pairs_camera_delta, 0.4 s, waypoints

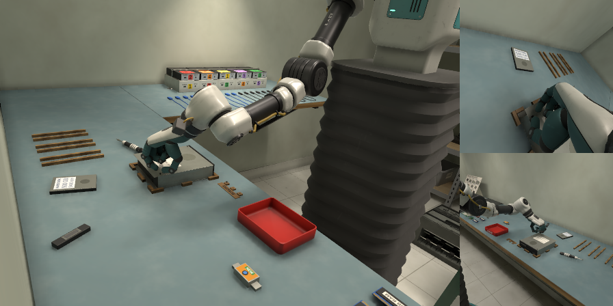R -173 48 818, -14 90 41, -93 -27 27, 2, tips 18 34 107, 18 60 108, 7 44 74, -10 40 66, -21 39 59. Base. Camera 1226, 9 -91 -40

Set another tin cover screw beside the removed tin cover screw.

position x=-1 y=+4 z=+1 rotation rx=+0.0 ry=-0.1 rz=+0.0 grip=-1 thumb thumb_x=+0 thumb_y=+0 thumb_z=+0 index index_x=+0 index_y=+0 index_z=+0 middle middle_x=+0 middle_y=+0 middle_z=+0 ring ring_x=+0 ring_y=+0 ring_z=+0 little little_x=+0 little_y=+0 little_z=+0 | base forward=+0 left=+0 turn_left=+0.0
